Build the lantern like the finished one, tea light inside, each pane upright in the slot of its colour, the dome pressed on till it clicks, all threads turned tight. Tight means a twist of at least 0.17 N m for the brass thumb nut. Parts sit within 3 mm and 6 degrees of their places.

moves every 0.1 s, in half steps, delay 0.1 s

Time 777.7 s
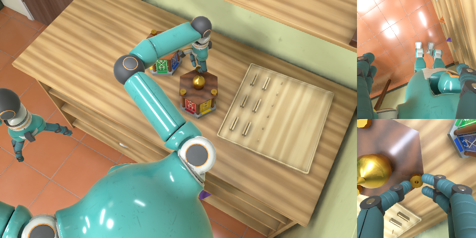C563 R513771448499600504462496592011t500485645i512514647m488514647e457705397 L396719344500600499588501547126t500575645i512426647m488426647e337686305

Rt500505499i500496499m500496499
Rt500502500i500498500m500498500
Rt500505498i500496499m500496499
Rt500509496i500492497m500492497
Rt500499500i500500501m500500501
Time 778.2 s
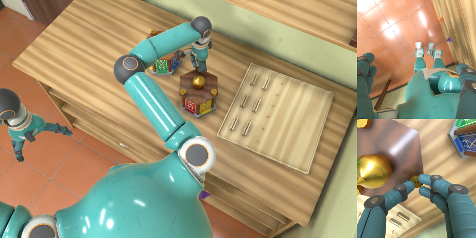C563 R513771448499600504462496592000t500493643i512508645m488507645e457705397 L396719344500600499588501547126t500575645i512426647m488426647e337686305

Rt500497502i500502501m500502501
R500500500500494500500
R500500500500454500500
R501500502500412500500e514480504
R503498501500392500500
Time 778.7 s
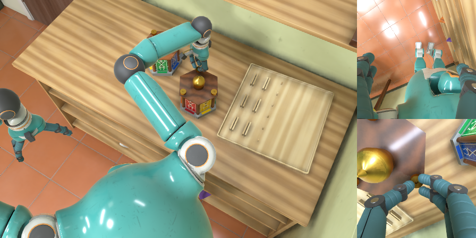C563 R513771448498600503434496575005t500488646i512511646m488511646e459703397 L396719344500600499588501547126t500575645i512426647m488426647e337685305

R503500501499386498500
R501500502499388498500e515478503
R499500503500388500500
R501498502500388500500
R501500502500386500500e515480503
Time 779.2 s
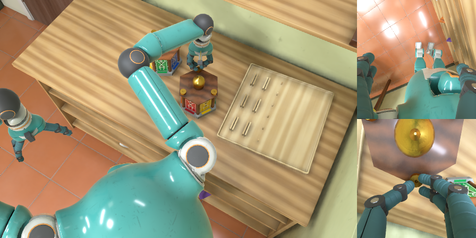C563 R514771448496600500402496480005t500488646i512511646m488511646e463697398 L396719344500600499588501547126t500575645i512426647m488426647e337685305

R501500502500388500500
R500500500500386500500
R498498501500386500500e514474496
R498500501499386498500
R498500501500388500500
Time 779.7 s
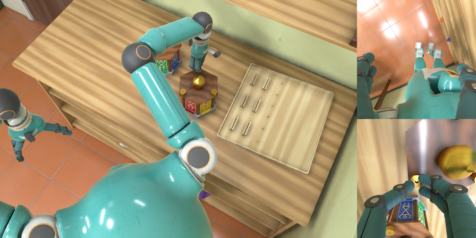C563 R514771448499600496480496402005t500488646i512511646m488511646e466691397 L396719344500600499588501547126t500575645i512426647m488426647e337686305

R498500501500388500500e517470493
R500500500500388500500e505482493
R500500500500388500500
R499504498499388498500
R498498501500388500500
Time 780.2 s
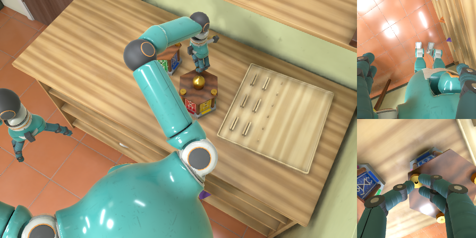C563 R513772448503600497568496427005t500488646i512511646m488511646e469685395 L396719344500600499588501547126t500575645i512426647m488426647e337686305

R497498499500388500500
R499500498500388500500
R499502498500388500500
R499504498500396500500
R499508498500434500500
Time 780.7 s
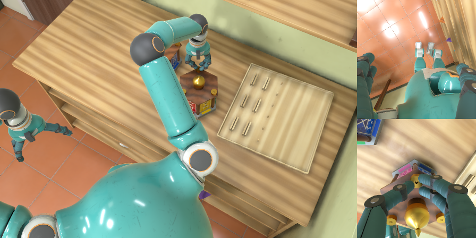C563 R513772448504600501596496527005t500488646i512511646m488511646e476676393 L396719344500600499588501547126t500575645i512426647m488426647e337686305

R500510500498484501500e491512505
R503508501498546501500e444560514
R501506502500594500500e427580514
R499506503500614500500i500501501
R499506503500618500500
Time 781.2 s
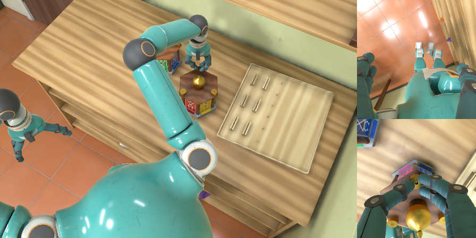C563 R513773448504600499597496475005t500489645i512510646m488512647e467687395 L395719344500600499588501547126t500575645i512426647m488426647e337686305

R501506502500618500500t500499500
R500506500500622500500i500502501
R500506500500622500500i500503502
R500506500500620500500t500499501
R500506500500620500500i500504502
